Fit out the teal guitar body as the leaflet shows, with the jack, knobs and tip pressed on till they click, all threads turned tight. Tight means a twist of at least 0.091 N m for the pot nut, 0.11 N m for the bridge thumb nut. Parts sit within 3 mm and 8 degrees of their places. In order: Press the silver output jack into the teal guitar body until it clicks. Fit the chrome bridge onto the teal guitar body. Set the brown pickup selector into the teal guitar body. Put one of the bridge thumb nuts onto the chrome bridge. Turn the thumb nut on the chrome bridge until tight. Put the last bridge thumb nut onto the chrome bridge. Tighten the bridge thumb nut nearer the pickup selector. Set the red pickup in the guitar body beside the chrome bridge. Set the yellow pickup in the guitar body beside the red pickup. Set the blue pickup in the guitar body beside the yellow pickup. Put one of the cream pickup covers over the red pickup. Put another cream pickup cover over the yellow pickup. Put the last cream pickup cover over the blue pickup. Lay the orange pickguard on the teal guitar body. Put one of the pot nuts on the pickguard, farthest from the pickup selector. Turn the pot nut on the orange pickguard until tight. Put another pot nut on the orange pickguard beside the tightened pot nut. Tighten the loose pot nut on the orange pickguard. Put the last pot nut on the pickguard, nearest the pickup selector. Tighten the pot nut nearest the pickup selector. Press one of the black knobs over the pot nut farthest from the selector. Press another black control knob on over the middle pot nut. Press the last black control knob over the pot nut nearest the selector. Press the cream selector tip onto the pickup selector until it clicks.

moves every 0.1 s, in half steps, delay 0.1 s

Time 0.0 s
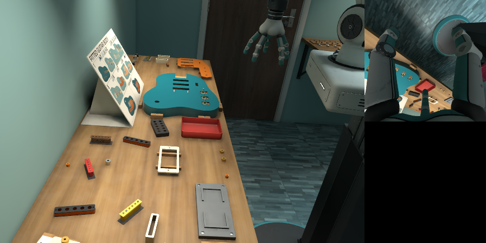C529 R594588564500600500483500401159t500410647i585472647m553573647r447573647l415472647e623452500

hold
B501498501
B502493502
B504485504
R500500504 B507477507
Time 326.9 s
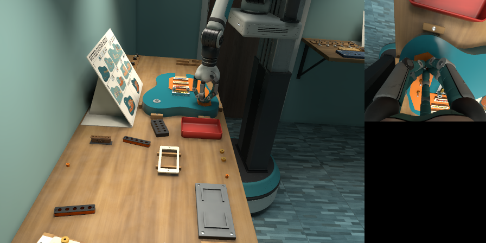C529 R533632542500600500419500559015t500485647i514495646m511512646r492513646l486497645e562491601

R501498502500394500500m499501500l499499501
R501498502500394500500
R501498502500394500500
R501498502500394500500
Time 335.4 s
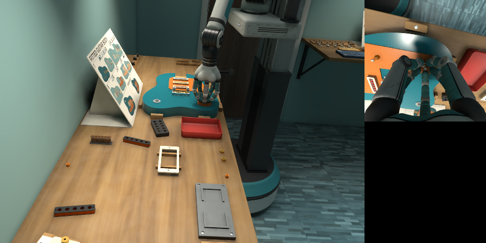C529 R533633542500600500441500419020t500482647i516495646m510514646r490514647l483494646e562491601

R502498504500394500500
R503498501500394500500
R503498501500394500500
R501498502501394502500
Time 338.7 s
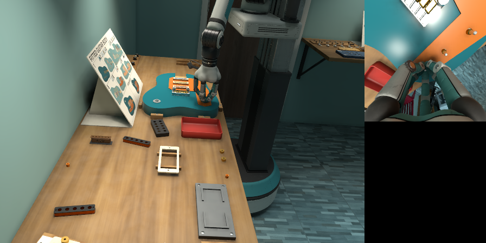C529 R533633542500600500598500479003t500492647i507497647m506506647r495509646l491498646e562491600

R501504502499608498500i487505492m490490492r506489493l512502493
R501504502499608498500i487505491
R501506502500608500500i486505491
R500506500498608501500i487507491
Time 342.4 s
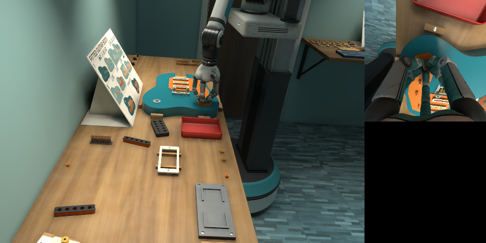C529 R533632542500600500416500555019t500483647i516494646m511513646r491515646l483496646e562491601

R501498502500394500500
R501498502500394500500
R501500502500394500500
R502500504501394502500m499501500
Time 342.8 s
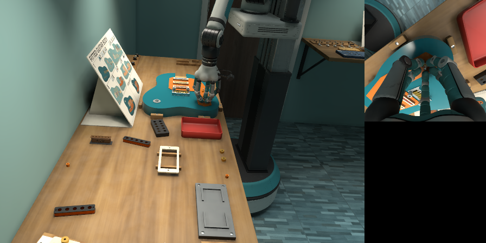C529 R533632542500600500402500480020t500482647i517495646m511514647r490514646l483495646e562491601

R501498502501394502500
R501498502500394500500
R501498502500394500500
R502498504500394500500
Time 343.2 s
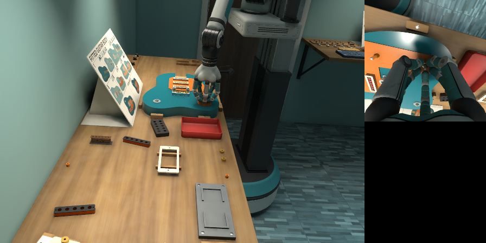C529 R533633542500600500452500412020t500482647i517495646m510514647r490514646l483495646e562491601

R504498503500394500500
R501498502500394500500
R501498502501394502500
R501498502501394502500
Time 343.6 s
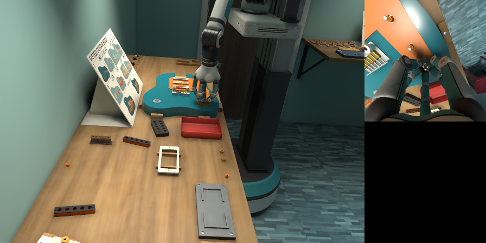C529 R533633542500600500519500402020t500482647i517495646m510514647r490514646l483495646e562491601

R504498503500394500500
R502498504500394500500
R501498502500394500500
R501498502500394500500
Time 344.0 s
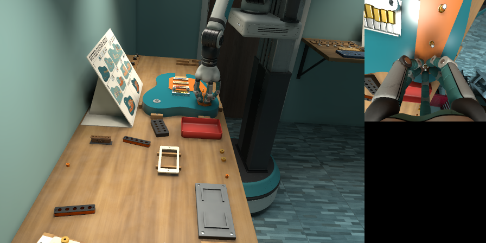C529 R533633542500600500582500443020t500482647i517495646m510514647r490514646l483495646e562491601

R501498502500394500500
R502498504500394500500
R502498504500394500500
R501500502500396500500
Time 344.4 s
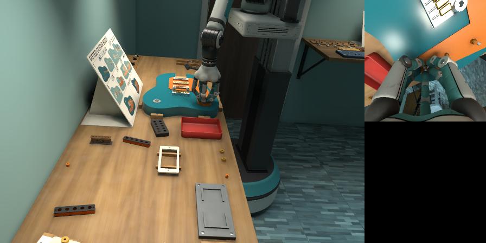C529 R533633542500600500598500518020t500482647i517495646m510514647r490514646l483495646e562491601

R503500501498396501500
R503500501498410501500
R502498504500450500500
R501498502500484500500
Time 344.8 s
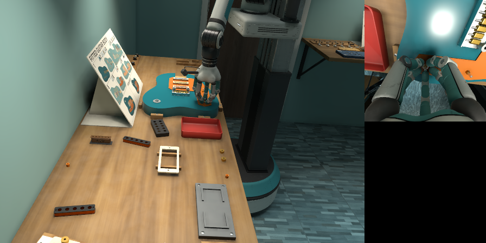C529 R533633542500600500565500576020t500482647i517495646m510514647r490514646l483495646e562491600

R501498502
hold
Rt500503500i498500500m499497500r501498500l503500500
R502498504t500506500i496501500m497496500r503496500l505501500
R502500504i496501500m497496500
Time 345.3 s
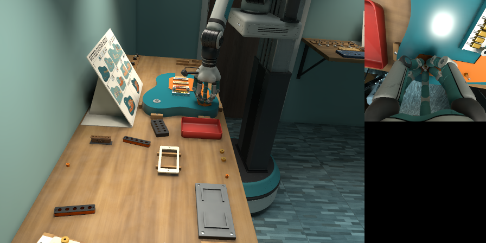C529 R533633542500600500563500577019t500483647i516495646m510514647r490514647l483495647e562492600

Rt500506500i496502500m497495500r503496500l505502500
R501500502i495502500m497495500r503496500l505502500
Rt500500499m497495500r503495500l505501500
R502502504501516502500i494502499m500499499r500499499l501500499
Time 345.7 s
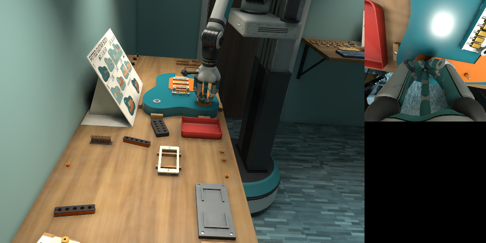C529 R533633542500600500563500577008t500489648i512496647m507510648r493510648l488497648e562491600

R501504502501556502500i493502501
R501504502500590500500i492503502r500500499
R502504504499604498500t500503498i495502496m496494497r504494497l506502497
R505506504500608500500t500507497i492503492m493490495r507490495l511503495
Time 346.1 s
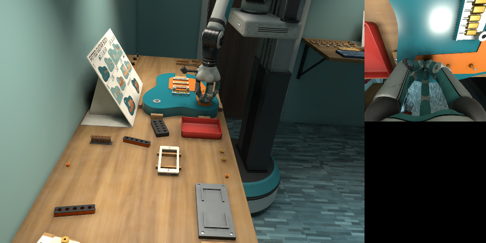C529 R533633542499600500586501550010t500487647i508497650m507510647r493510647l488496647e562491600

R504506503500608500500t500508496i492503491m492490494r507490494l512504494
R501504502498608501500t500507496i491503492m491491493r507490493l511503494
R501504502498608501500t500508496i489504492m490491493r507490493l512503493
R499504503500608500500i488504493m490491493r506489493
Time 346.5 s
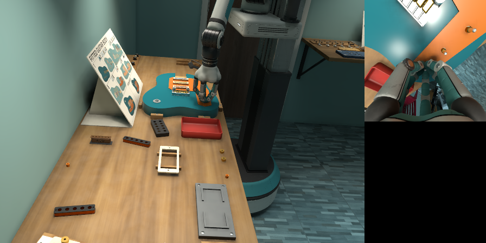C529 R533633542499600500597501475004t500489646i509497646m507506646r496508646l491498646e562491600

R499504503499608498500
R499504503500608500500m489491492
R499504503500608500500i488506492
R499504503500606500500
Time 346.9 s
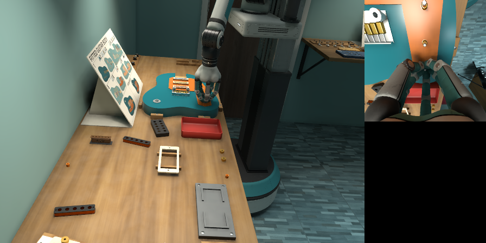C529 R533633542500600500551500414003t500490646i508495647m509504647r497508646l491500646e562492600

R499504503498608501500
R500504504498608501500t500507496l513499493
R500504504500608500500
R500504504500608500500
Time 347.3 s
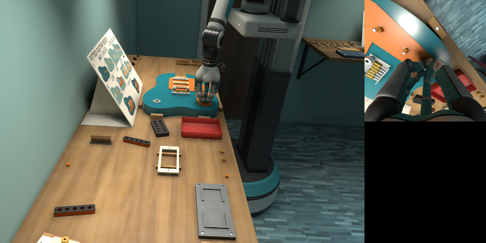C529 R533633542500600499467499406004t500490646i508494646m509503646r501509645l490504645e562491600

R500504504500608500500
R502504504500608500500
R502504504500608500500
R502504504500608500500
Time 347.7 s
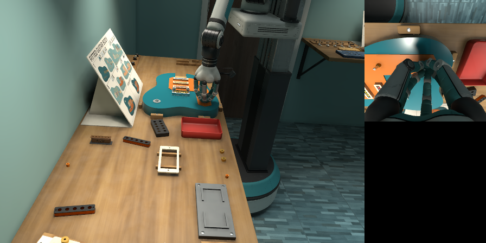C529 R533633542499600500415499447003t500489646i508493646m508503646r501509645l491504646e562492600

R502504504500608500500
R503504505500608500500
R502504504500608500500
R503504501500608500500i487508492
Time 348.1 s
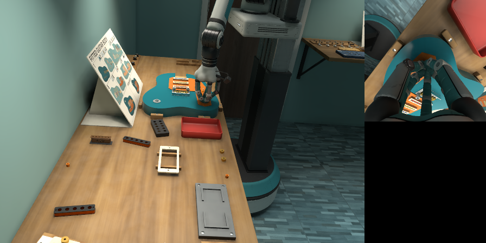C529 R533633542499600500403499523004t500489646i509493647m509503646r500509645l490504646e562492600

R503504501498608501500
R503504501498608501500
R503504501497608499500r503488493
R503504501499608498500
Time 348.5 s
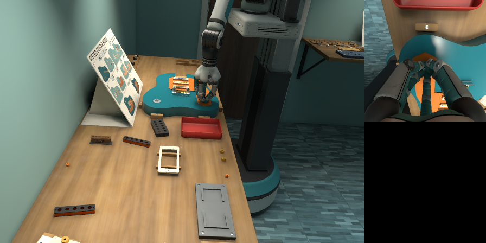C529 R533633542499600500447499585004t500489646i507494646m508503646r499510646l490505646e562492600

R503504501500608500500
R503504501500588500500
R502502499498548501500
hold
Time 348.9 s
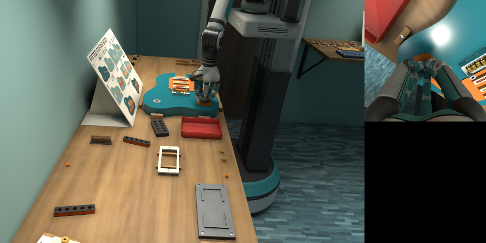C529 R533633542500600500521500598003t500490646i507494646m507504646r500509645l490505646e562492600

R502502499
hold
R500500500t500507496i490507494m491493493r503489494l512497494
R500496500t500502498i497504497m495499497r499495497l506495497
R500492500500480500500t500496500i505502499m500506499r494502500l497493500
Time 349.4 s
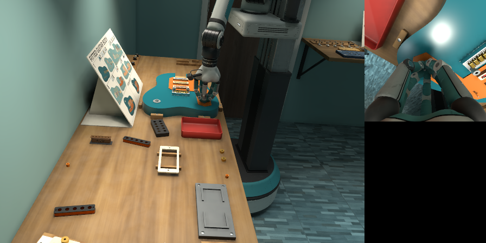C529 R533633542500600500523500597004t500490646i508494646m508504646r499510646l490504646e562492600

R500494500500440500500t500493501i509500500m503509500r492505501l494492500
R501496502500408500500t500493501m503508501r493504501l493494501
R502498504500396500500r495503501l495496501
R502498504500394500500
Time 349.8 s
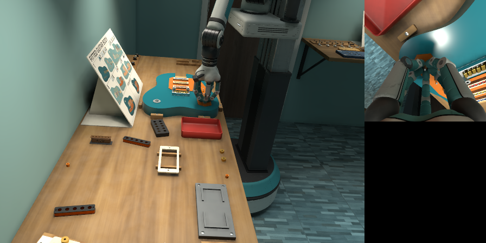C529 R533633542500600500485500599016t500484646i515495646m510512646r492513646l485496646e562491601

R501498502500394500500
R501498502500394500500m500501500
R501498502500394500500
R502498504500394500500
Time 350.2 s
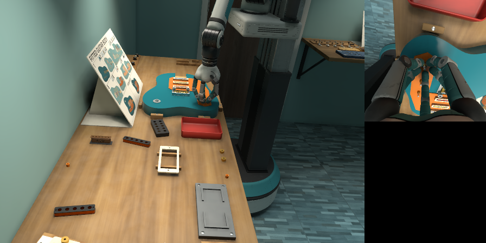C529 R533633542499600500420499560020t500482646i517494646m511514647r490514647l483494647e562491601

R502498504500394500500
R501498502500394500500
R501498502500394500500
R501498502500394500500
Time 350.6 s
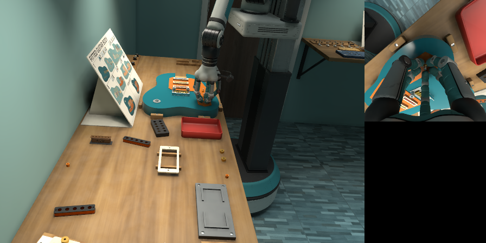C529 R533633542500600500401499486020t500482646i517494646m510514646r490514647l483494647e562491601

R501498502500394500500
R503498501500394500500
R504498503501394502500
R502498504501394502500
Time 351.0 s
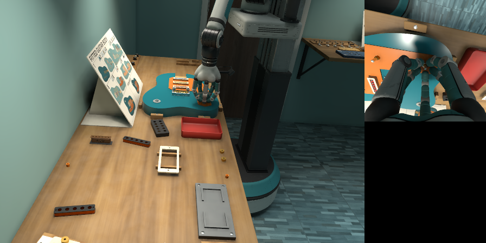C529 R533633542500600500440500420020t500482646i517494646m510514646r490514647l483494647e562491601

R501498502500394500500
R501498502502394499500
R501498502500396500500
R501498502500394500500
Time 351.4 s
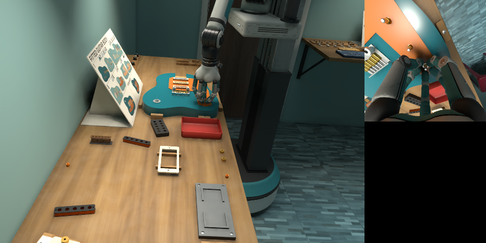C529 R533633542500600500523500403020t500482646i517494646m510514646r490514647l483494647e562491601

R502498504500394500500
R504498503501394502500
R504498503501394502500
R501498502500394500500
